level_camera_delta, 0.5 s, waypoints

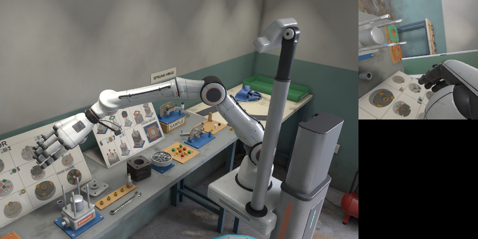R -451 673 1043, -63 75 18, -35 -7 -93, 136, tips 21 -16 175, 30 149 177, 6 149 178, -18 150 173, -40 147 146. Base. Camera 875, 2 43 90, 100 -5 0

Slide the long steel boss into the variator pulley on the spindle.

R492500495501498502500t500500500i500500500m500500500r500500500l500500500 B500500500
